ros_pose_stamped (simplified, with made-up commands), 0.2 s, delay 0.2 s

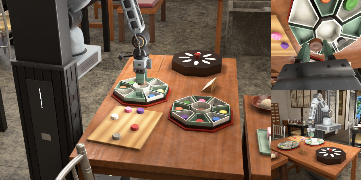R 78 -351 100, -1 0 -100, 99 11 -1, 41. Base. Camera -1519 -919 834, 85 32 -42, 34 -94 -2
pose: {position: {x: 0.0782, y: -0.3510, z: 0.1002}, orientation: {x: -0.667, y: -0.745, z: 0.004, w: 0.001}}
gripper: {position: 0.0406}
base: {forward: 0.0000, left: 0.0000, turn_left: 0.000}

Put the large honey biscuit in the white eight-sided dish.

pose: {position: {x: 0.1190, y: -0.3346, z: 0.0848}, orientation: {x: -0.667, y: -0.745, z: 0.001, w: 0.000}}
gripper: {position: 0.0388}
base: {forward: 0.0000, left: 0.0000, turn_left: -0.001}
